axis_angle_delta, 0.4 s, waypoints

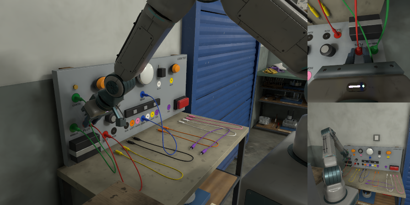R 681 277 167, 70 10 -71, -14 99 0, 23. Base. Camera 7 620 453, 69 -66 -29, -69 -72 0

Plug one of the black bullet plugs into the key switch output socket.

position: -1.5 -0.2 1.2; rotation: -0.21 -0.33 -0.92 0.2
